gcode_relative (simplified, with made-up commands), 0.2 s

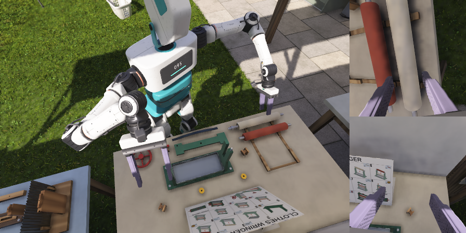R 482 -402 453, 53 -31 -79, -50 -87 0, 89. L 519 367 96, 38 -19 -91, -80 42 -42, 58. Base. Camera 656 -399 1017, -46 30 -84, 66 75 -9

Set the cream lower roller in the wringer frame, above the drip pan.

T2 G91 G1 X-3.4 Y-18.8 Z-11.1
